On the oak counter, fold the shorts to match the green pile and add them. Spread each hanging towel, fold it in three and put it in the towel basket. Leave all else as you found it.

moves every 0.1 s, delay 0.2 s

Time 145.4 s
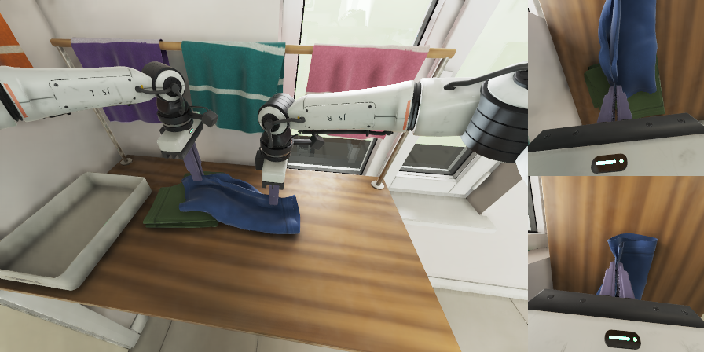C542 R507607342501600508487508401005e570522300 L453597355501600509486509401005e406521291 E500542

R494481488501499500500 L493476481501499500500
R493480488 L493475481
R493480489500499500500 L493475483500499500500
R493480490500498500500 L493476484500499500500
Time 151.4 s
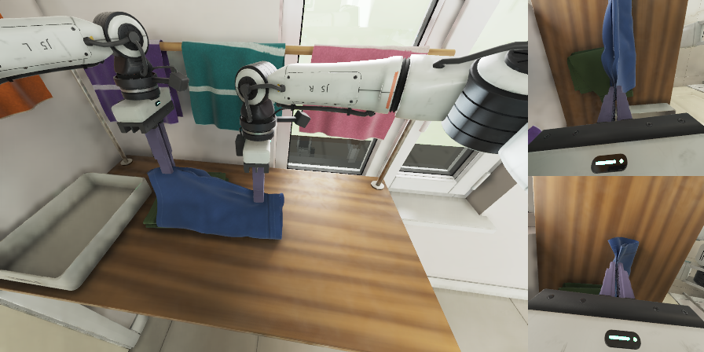C542 R498597335499600493496493400005e562521300 L443582344500600493496493400005e402514286 E500542

R501508509 L501510511
R501505507500499500500 L501507507
R501503504 L500504505
L500501503
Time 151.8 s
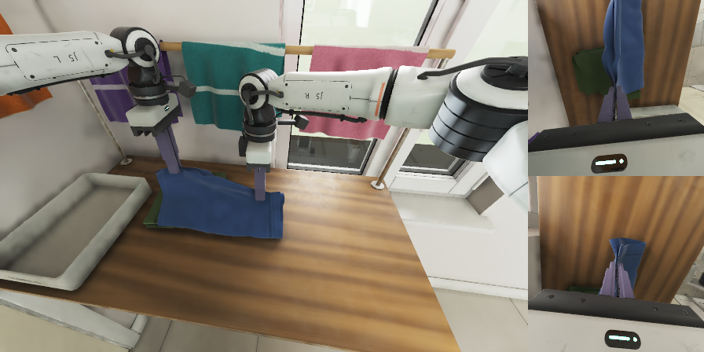C542 R499600339499600493497493400005e560524300 L444586349500600493496493400005e406517289 E500542

hold
L500500500
hold
hold
R500501502 L500502502
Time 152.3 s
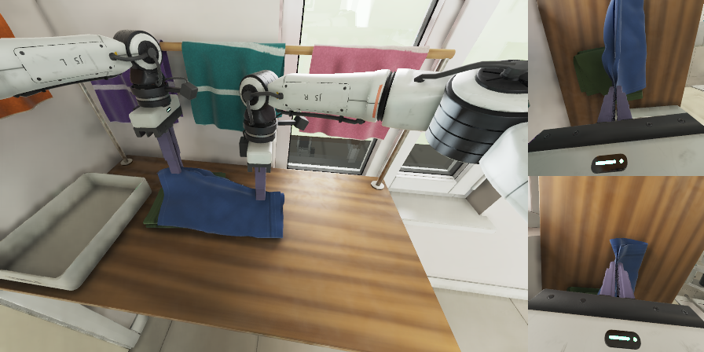C542 R499600339499600493497493400005e560524300 L444587350500600493496493400005e406517290 E500542

R501503504 L501504505501500500500
R501506506 L502508509502500500500
R502508509501500500500 L502512512502500500500
R502510511 L502515515503500500500
R502511513501500500500 L502515518504500500500
